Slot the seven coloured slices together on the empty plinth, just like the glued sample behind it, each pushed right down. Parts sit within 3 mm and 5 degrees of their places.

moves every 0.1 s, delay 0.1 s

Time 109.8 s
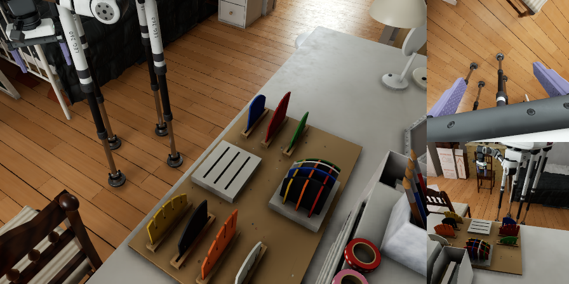C547 R376633452501600500406501467110e321598520

hold
B502498503
B508494511
B517488522
B526482533
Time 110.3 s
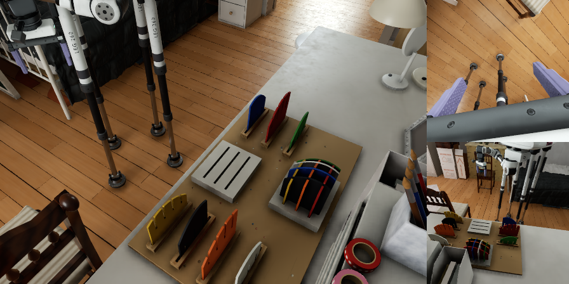C547 R377633450501600500406501465110e321598518

B533476543
B540471552
B546468560
B552465566
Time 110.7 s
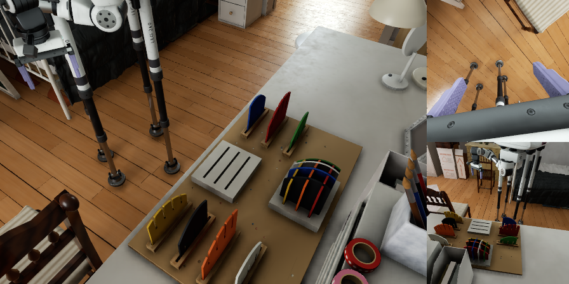C547 R390633432501600500412501453110e325598495

B555463570
B557462573
B557462574
B557462573
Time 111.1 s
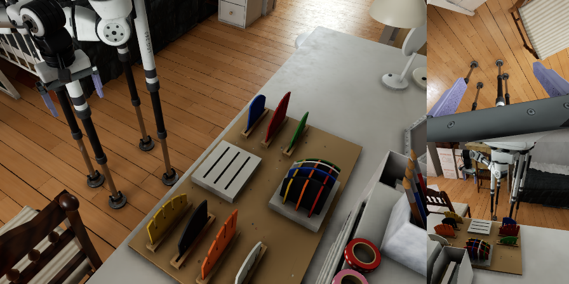C547 R414633407501600501423501436110e337598456

B555463570
B551465566
B546468560
B540472552
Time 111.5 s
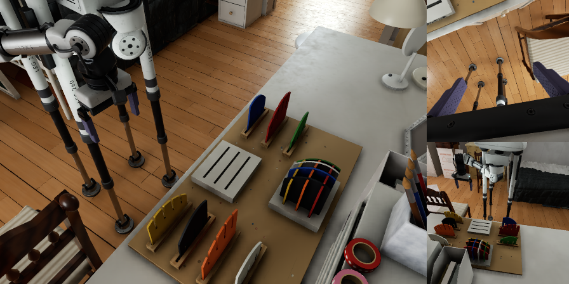C547 R442634389500600501438501422110e357598421

B534476543
B526482534
B518487524
B509493512
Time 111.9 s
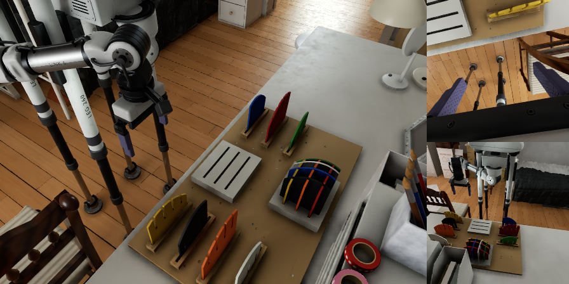C547 R460634381500600501448501415110e373598400

hold
hold
hold
hold
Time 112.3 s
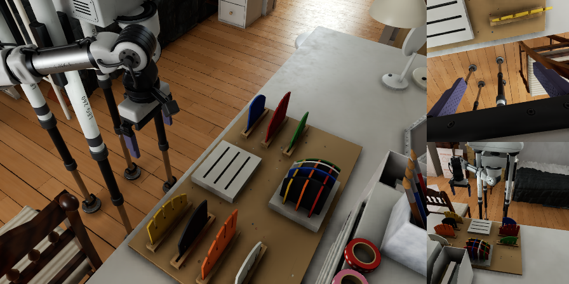C547 R461633380500600501449501414110e376598397

R500499499500500500486
R500495499500499500500e501493502
R502491496500496500472e502485503
R505492484500486500500e506481500
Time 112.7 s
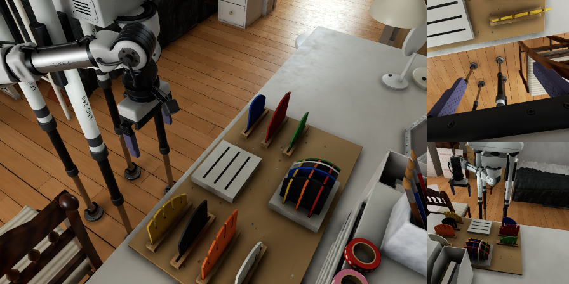C547 R462632380500600501450501414103e376597398

R508496471500476500473e511487492
R510499465500469500500e515489488
R511500465500465500486e516497484
R510502466499463500500e516499484
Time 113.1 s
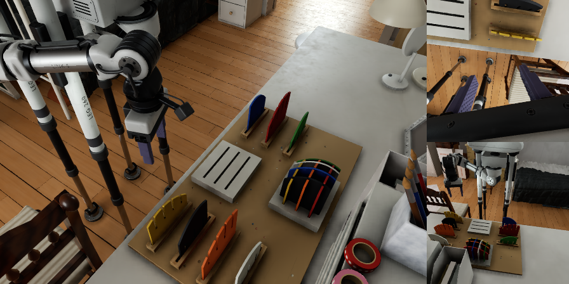C547 R465630368500600501484501401062e380590395

R509507467500463500486e514501485
R507516473499463500500e510511486
R505525481499462500489e506522487
R503532490499462500500e501527491
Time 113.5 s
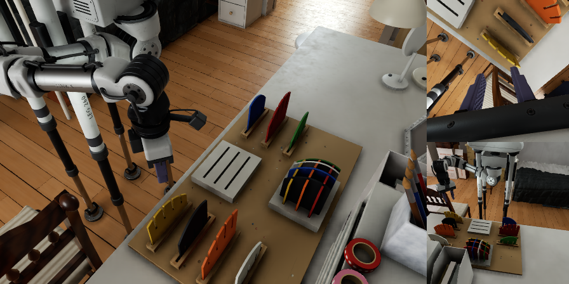C547 R469635356500600501537501407035e386592389

R501535496500463500500e498528494
R500537500500467500500e495529497
R500536500499473500500e495526499
R500529500499484500500e497517500
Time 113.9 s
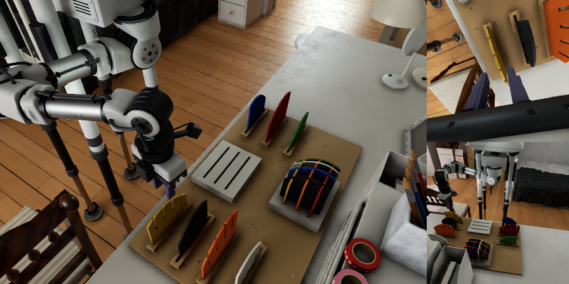C547 R469650354500600501577500437031e386604385

R500519500500493500500
R500509500
hold
hold
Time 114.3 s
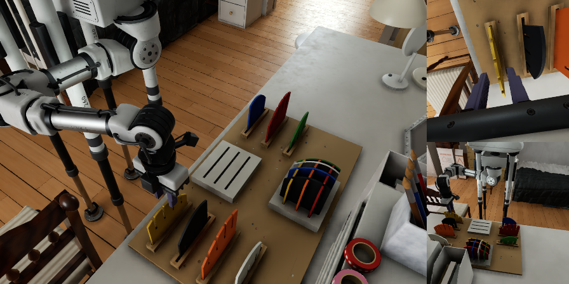C547 R470657354500600500584500445031e386609385

hold
R499505500500500500497
R499512501500500500493
R500524501
R500532500500501500488
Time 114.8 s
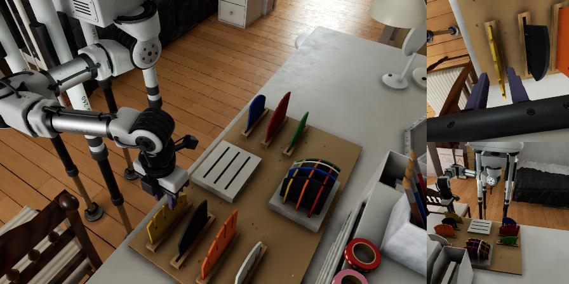C547 R469660355500600500584500445027e385611385

R500537500e499516500
R499536500500500500495
R500528500
R500518500
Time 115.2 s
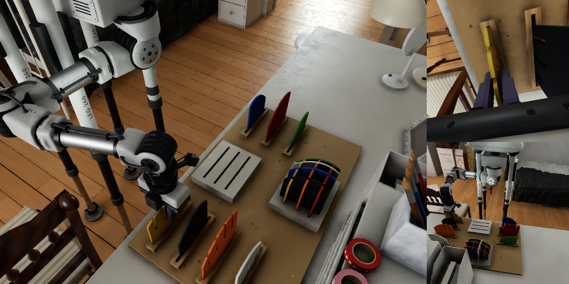C547 R469675355500600501583500445014e385618386

R500508500
hold
hold
R500500500500500500486
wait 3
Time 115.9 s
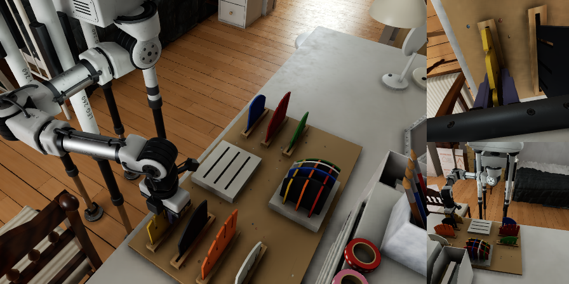C547 R469679355500600501583500445014e385620386

hold
hold
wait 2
R500495500
R500489500
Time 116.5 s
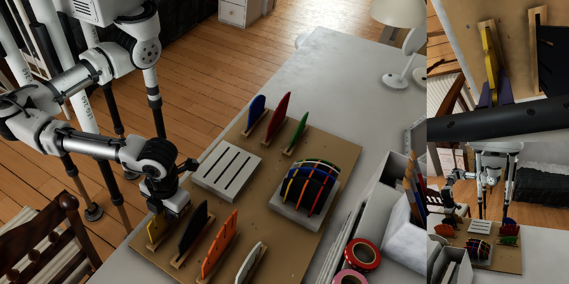C547 R469679355500600501583500445004e385620386

R500483500
R501477500
R502466502
R504459506501500500500e503476498
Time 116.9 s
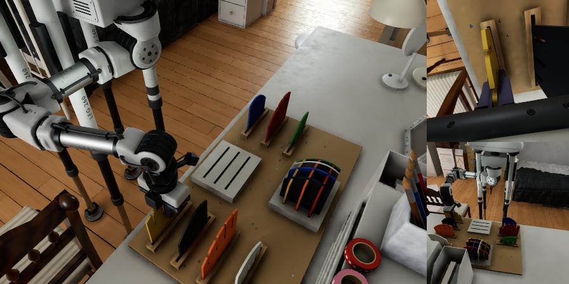C547 R469672355500600500583500445004e385617386

R513469521502500499500e506481496
R523485536e508492493
R529496544502500499500e513498489
R530499545502500498500e516497488
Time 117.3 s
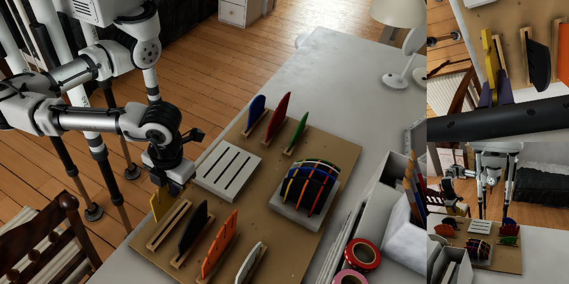C547 R474660363501600502583500445004e387611384

R530500545502500498500e520497486
R530500545502500498500e524499484
R530500545e526496483
R530501545502500499500e531497481
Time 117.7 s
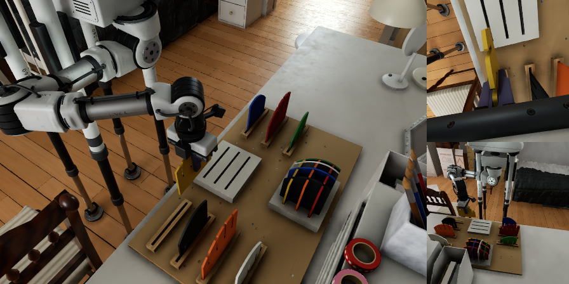C547 R487659382503600504583500444004e395609378

R528501543502500499500e533497482
R526501539e534495484
R517506526501500499500e523498490
R508509512
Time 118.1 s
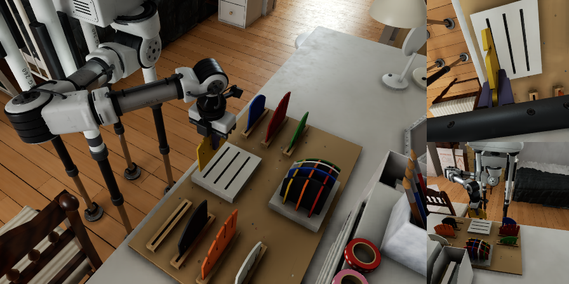C547 R498660400504600506583500444004e409607371

R502507503
hold
hold
hold
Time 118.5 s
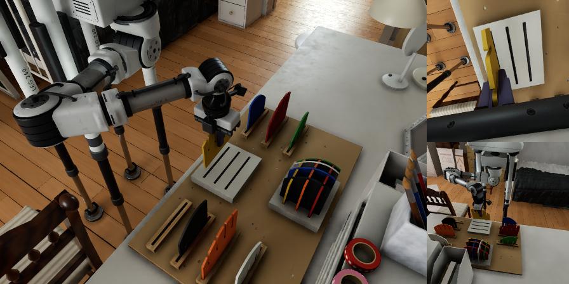C547 R500662403505600507583500444004e412608370

R499503500
R499506500
R499512500501500500500
R499516500
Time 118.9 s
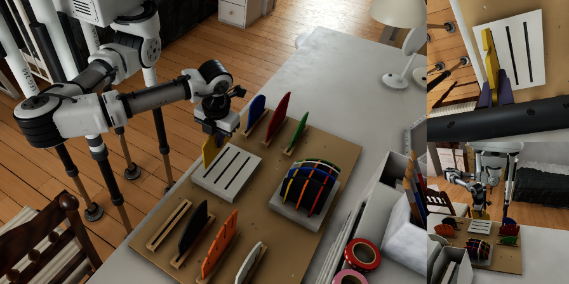C547 R500664403505600507583500444004e412609370

R499517500
R499514501
R500510500
R500508500
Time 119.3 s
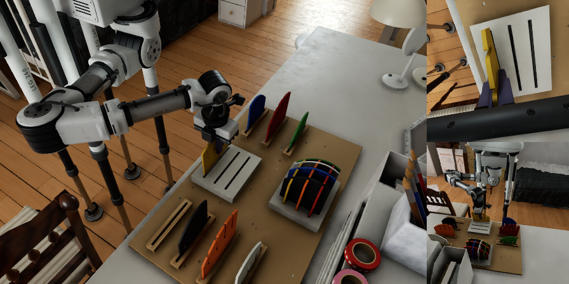C547 R499670404505600508583500444004e411613370

R500506500
R499505499
R498504497
R497504495
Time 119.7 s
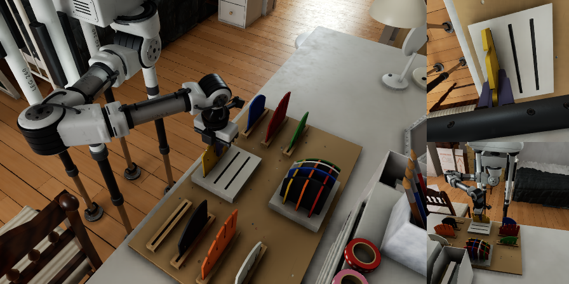C547 R499672404505600507583500445004e411614370

R497503495499500501500
R497504496498500502500
R498504497496500503500
R499506498495500504500
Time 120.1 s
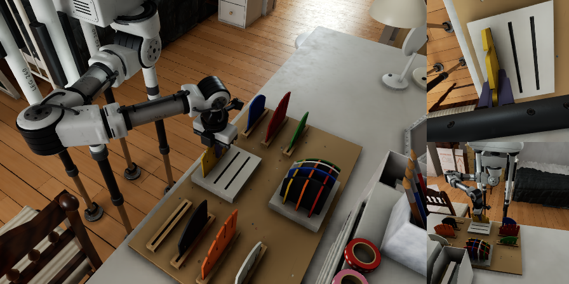C547 R499673403505600507583500445004e410615370

R499507499495500504500
R500509499495500504500
R500511499496500503500e510496496
R500511500e508498498
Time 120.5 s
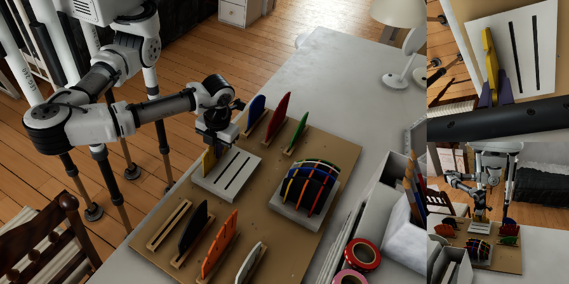C547 R499675403500600501584500445004e415613368

R500508500
R500507500499500501500
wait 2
R500504500
R500502500499500501511
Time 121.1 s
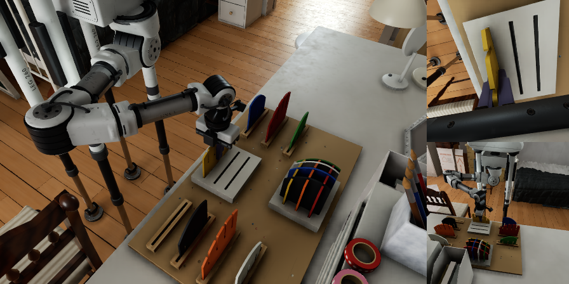C547 R499676403500600500583500445004e416612368

R500501500
hold
hold
hold
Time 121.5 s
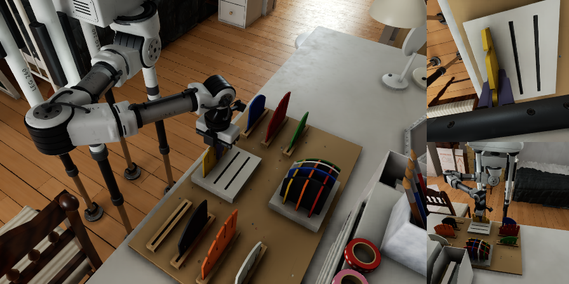C547 R499676403500600500583500445004e416612368

hold
hold
hold
R500493500
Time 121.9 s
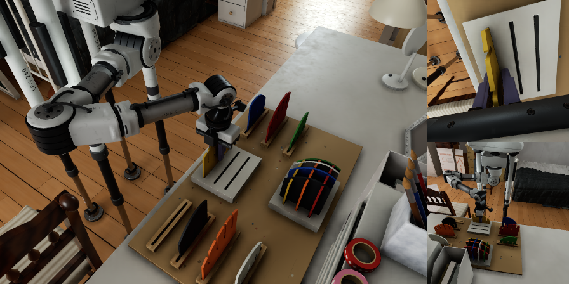C547 R499676403499600500584500445015e417611368

R500483500
R500468500
R500455501e499477503
R502448502e501471503
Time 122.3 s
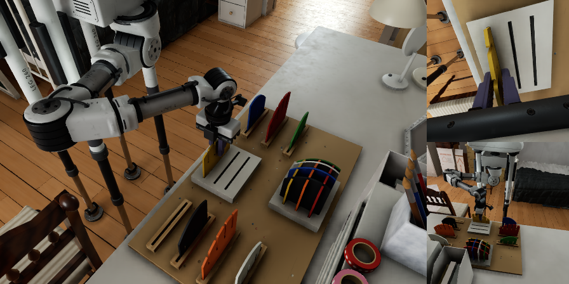C547 R499669403499600499583500445015e417608368

R506449505501500500504e508473502
R521465515e529477496
R536483526500500500509
R545495533500500500500
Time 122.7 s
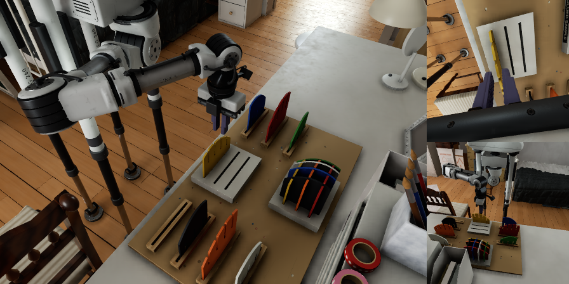C547 R503650406500600500583500445018e421597369

R546498534500500499504e565487497
R546500534501500499500e564488502
R547500534e563490506
R547500534e562493510
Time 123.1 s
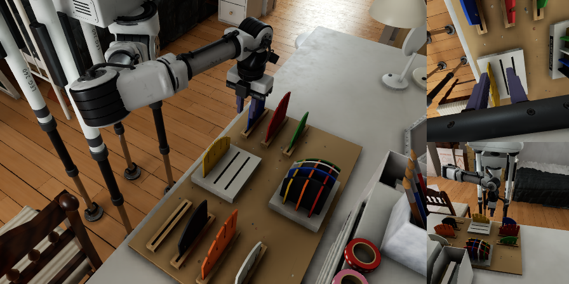C547 R521648420499600500583500445028e449591367

R546500533500500499500e559495514
R544500532e554497516
R540502529501500499503e547500517
R529505521e532501513
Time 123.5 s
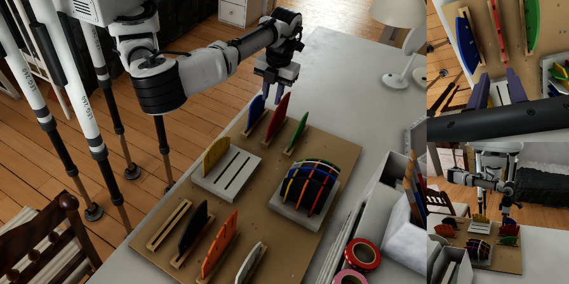C547 R540648434499600500583500445028e474589373

R516508511500500499500
R506506504
R501503501500500499503
hold
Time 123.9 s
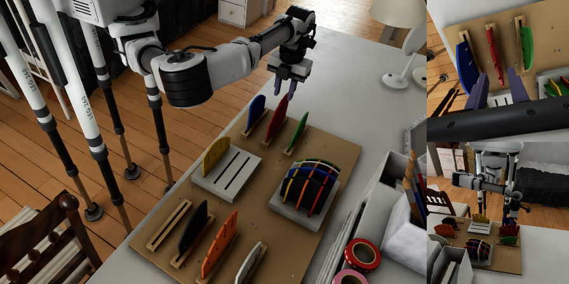C547 R549651440500600500583500445031e484589378

hold
hold
hold
R499505499500500500497
R498512499500500500492
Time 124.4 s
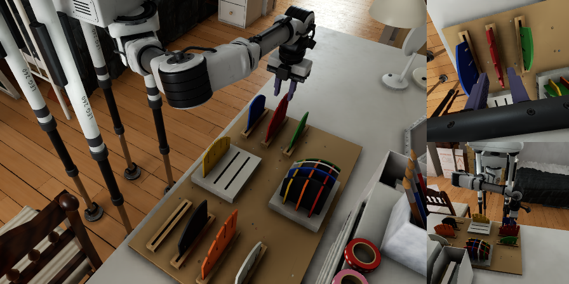C547 R549651440500600500583500445031e483590377

R498524499
R499533499501500501487
R499537499e503516497
R500536499500500500496
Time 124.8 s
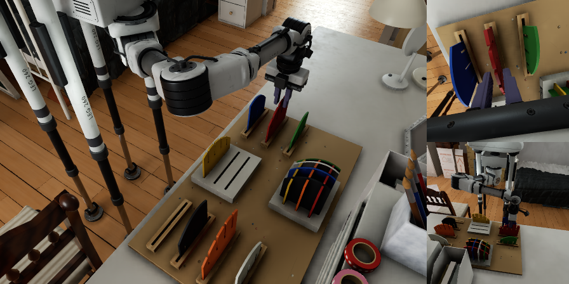C547 R548660440500600501583501445018e484595376

R500527500
R500517500
R500508500
hold
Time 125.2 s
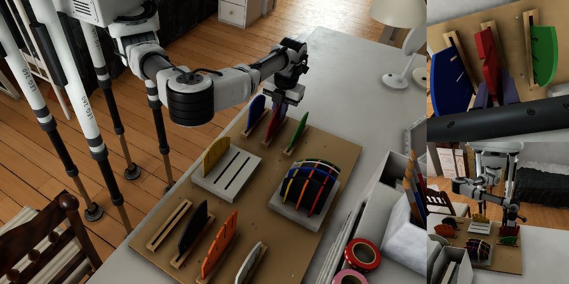C547 R548672440500600501583501445014e485600375

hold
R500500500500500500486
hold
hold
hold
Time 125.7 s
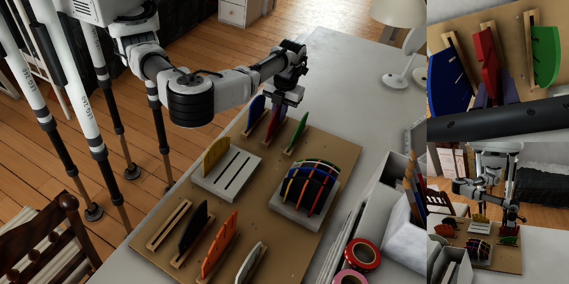C547 R548672440500600501583501445007e485600375

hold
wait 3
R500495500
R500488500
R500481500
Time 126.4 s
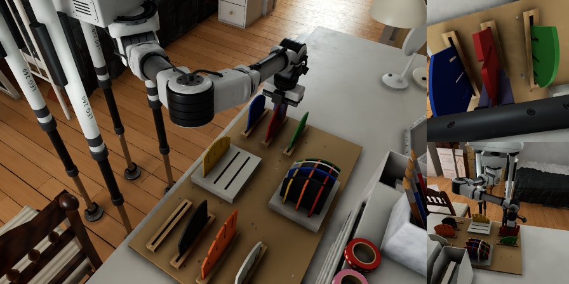C547 R548671440500600501583501445005e485600375

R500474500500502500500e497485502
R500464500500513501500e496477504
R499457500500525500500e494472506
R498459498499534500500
